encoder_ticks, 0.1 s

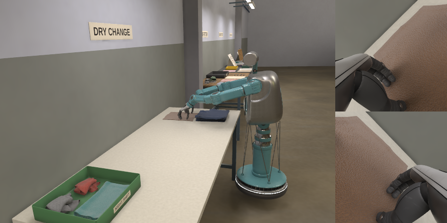R joints 85 4 -87 36 54 -47 42, 727 -83 819, 3 0 -100, 100 5 3, 42, tips 15 18 124, 21 76 125, 4 76 125. L joints 83 14 -84 52 45 -54 54, 712 128 819, 3 0 -100, -100 -5 -3, 42, tips 15 -18 124, 21 -75 125, 4 -76 125. Torso joints 249. Base. Camera -45 2395 1539, 36 -89 -26, -93 -37 -5
3014,2089,1058,2463,2660,1511,2531,42,15,18,124,21,76,125,4,76,125,2989,2208,1095,2643,2559,1430,2657,42,15,-18,124,21,-75,125,4,-76,125,249,0,0,2048

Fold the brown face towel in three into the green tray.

3009,2085,1059,2453,2660,1517,2528,42,15,19,124,21,76,125,4,76,125,2987,2206,1095,2638,2559,1433,2656,42,15,-18,124,21,-75,125,4,-76,125,249,0,0,2048
